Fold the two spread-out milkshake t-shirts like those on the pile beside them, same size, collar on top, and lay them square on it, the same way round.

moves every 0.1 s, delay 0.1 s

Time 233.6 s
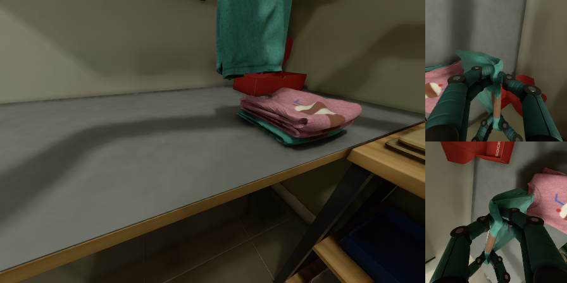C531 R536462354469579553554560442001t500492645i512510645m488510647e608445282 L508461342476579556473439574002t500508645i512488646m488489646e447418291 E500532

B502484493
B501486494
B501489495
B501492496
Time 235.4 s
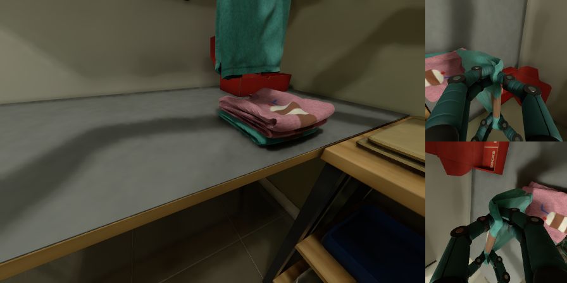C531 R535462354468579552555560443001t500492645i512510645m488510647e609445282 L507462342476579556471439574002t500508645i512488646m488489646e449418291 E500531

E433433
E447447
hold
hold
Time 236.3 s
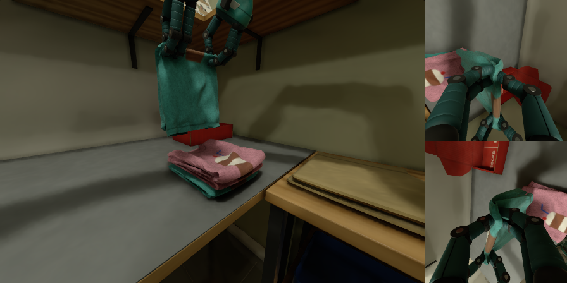C514 R497469358454579541569560461001t500492645i512510645m488510647e589452311 L474468339461579547452439563002t500508645i512488646m488489646e433425273 E483514

R498500505 L498500504500500500500
R497500507500500501500 L496501507
R496501509 L495502508500500501500
R495501511501499501500 L495502509
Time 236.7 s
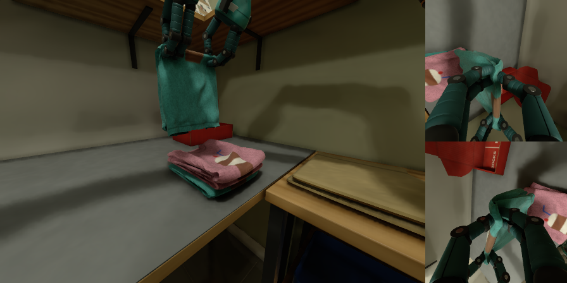C514 R496469361454579541569561461001t500492645i512510645m488510647e588452311 L473468341460579547451439562002t500508645i512488646m488489646e433425274 E483514

R495502512 L495503511501499500500
R494503514 L494504513501499500500
R492504515500499501500 L493505514
R491504517 L491505515500500501500
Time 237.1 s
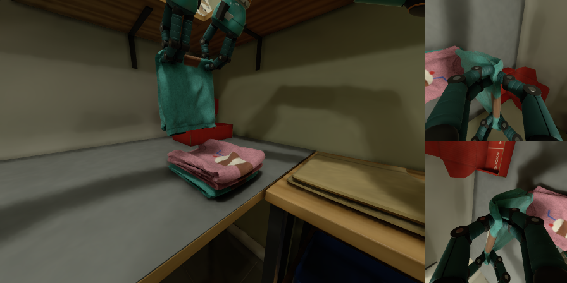C514 R494470366453578541569562463001t500492645i512510645m488510647e585453313 L471470346459578547451438561002t500508645i512488646m488489646e434427275 E483514

R491506518501499501500 L491507516501499501500
R490507518 L490508516
R488509518501500501500 L488509517501500501500
R486511518501500502500 L486512518
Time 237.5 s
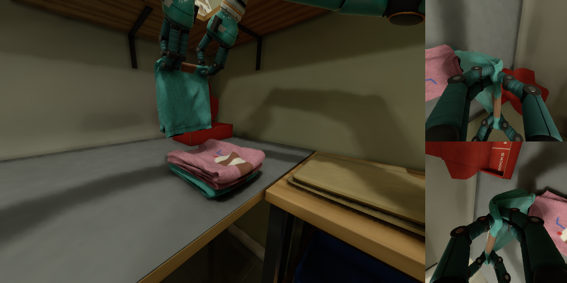C514 R490473374451577541569563464001t500492645i512510645m488510647e579455315 L467472353458577547451436559002t500508645i512488646m488489646e435430276 E483514

R486514518 L485515518501501501500
R488514517501501501500 L487515516
R491513513501501501500 L490515511501500501500
R499512503501500501500 L498512502
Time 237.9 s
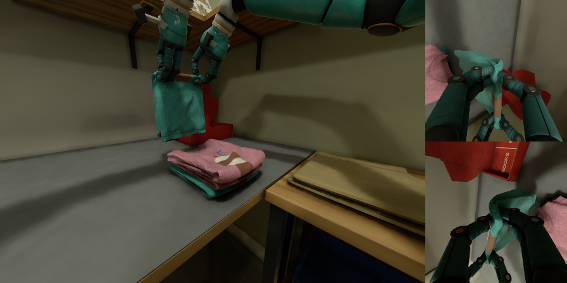C514 R485478380450576542568564465001t500492645i512510645m488510647e573458317 L462477359457576548452435559002t500508645i512488646m488489646e435434278 E483514

R507510493501500501500 L506510493501500501500
R515507486 L512509486
R518506482501500501500 L516508481500501501500
R518506481501500501500 L516507481500501501500
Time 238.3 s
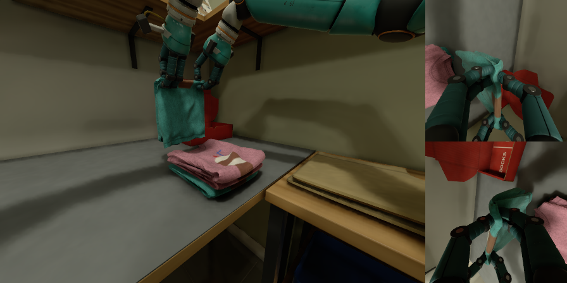C514 R488483378449575543568565466001t500492645i512510645m488510647e577461316 L465482357456575550452434558002t500508645i512488646m488489646e435436279 E483514

R517507482501500501500 L516507482501500501500
R517507483 L515507482
R517506483 L515507483500500501500
R516506483500501501500 L515507483
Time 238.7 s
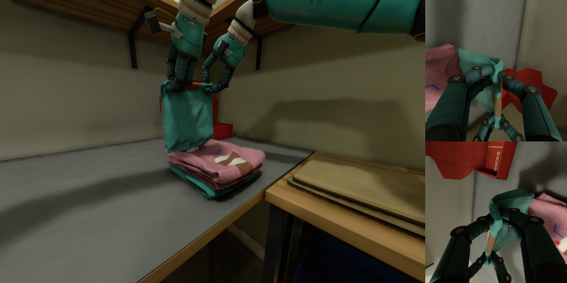C514 R495486370448574544567567467001t500492645i512510645m488510647e588462312 L472485349455574551453432557002t500508645i512488646m488489646e436435279 E483514

R516508484 L514508483
R515509485 L514509484500500500500
R514510485500500500500 L513511485
R514512486 L513512485500500501500
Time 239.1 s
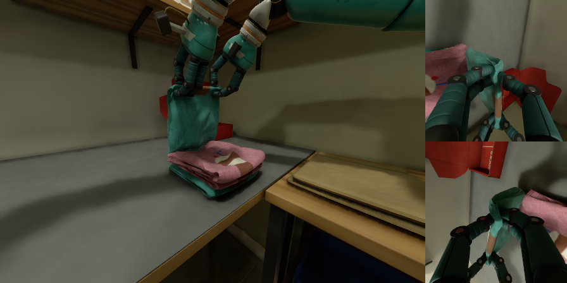C514 R501489363448573544566567467001t500492645i512510645m488510647e597463308 L479489342455573551454432557002t500508645i512488646m488489646e439435279 E483514

R514514486501500501500 L513514485
R514515486e519497486 L512515486
R514516487 L511516486500500500500
R513516487 L511517486e508503501
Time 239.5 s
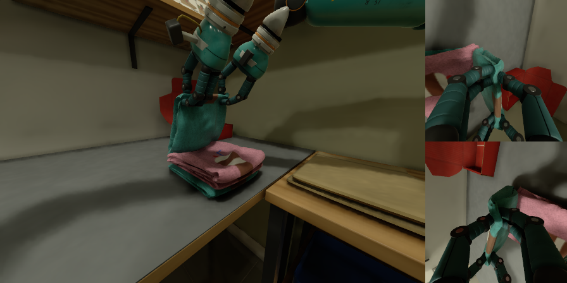C514 R507495357447572545566568468001t500492645i512510645m488510647e605463302 L484495336454573551454431556002t500508645i512488646m488489646e442437280 E483514

R513517487 L511518487
R512518488500500500500 L511518487500500501500
R512518489 L511518487
R512517489 L510518488
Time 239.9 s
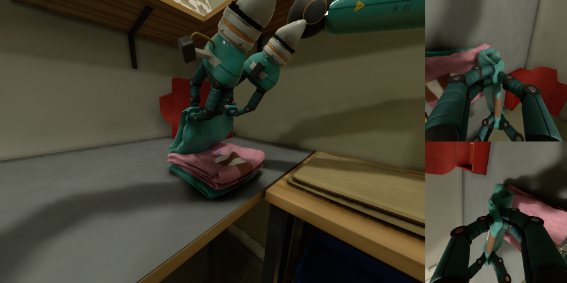C514 R511502352447572545566568468001t500492645i512510645m488510647e611463297 L489502331453572552454430556002t500508645i512488646m488489646e447439281 E483514

R511518489500500501500 L509518488
R511518489 L509518489
R511517490 L509518489500500501500
R509516491 L508517490
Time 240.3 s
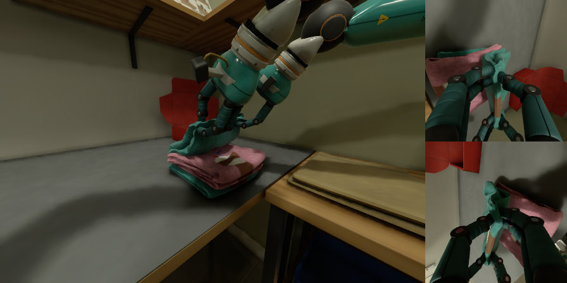C514 R516510347446571545565569468001t500492645i512510645m488510647e616462292 L494509326453572552455430555002t500508645i512488646m488489646e451443282 E483514

R508515493501501500500 L506515491
R507514494 L505514493
R506512494500500500500 L504513494
R505510495 L504511494500500500500
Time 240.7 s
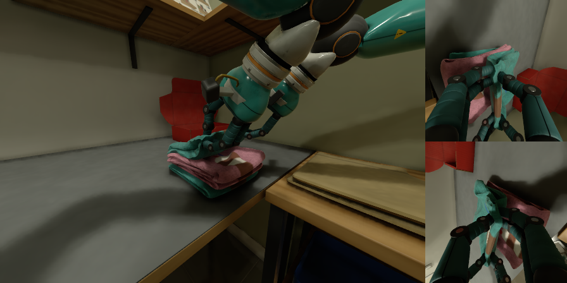C514 R519516344446571546565569469001t500492645i512510645m488510647e619463289 L497516323453571552455430555002t500508645i512488646m488489646e455447282 E483514

R504508496 L503509495
R504507497 L502507496
R503506498 L501506497
L501504498
